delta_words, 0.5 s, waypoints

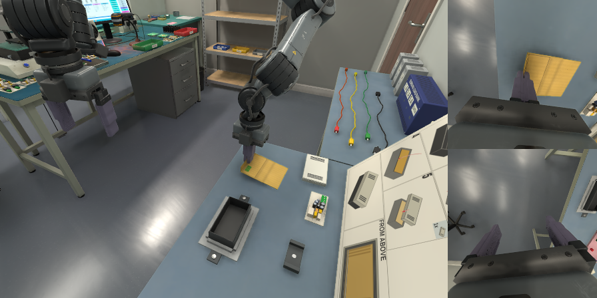R -285 263 405, 0 100 0, 98 0 -18, 94. L 80 461 534, 1 100 -1, 87 -1 -50, 0. Base. Camera 493, 0 62 78, 100 -1 0

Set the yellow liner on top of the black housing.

R right 0 tipaway 0 L left 20 up 70 near 40 tipaway 1 tipleft 1 open 1 B500500500
